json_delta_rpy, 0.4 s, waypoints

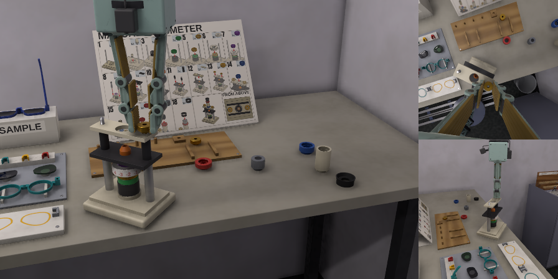R 664 262 205, 0 0 -100, 61 -79 0, 26. Base. Camera 194 -435 547, 61 67 -42, 74 -67 -1

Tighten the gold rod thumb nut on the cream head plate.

{"arm": {"position": {"x": 0.4, "y": 1.0, "z": 0.8}, "rotation": {"roll": 0.0, "pitch": -0.1, "yaw": 0.3}, "grip": 0.21}, "base": {"forward": -0.1, "left": 0.2, "turn_left": 0.0}}
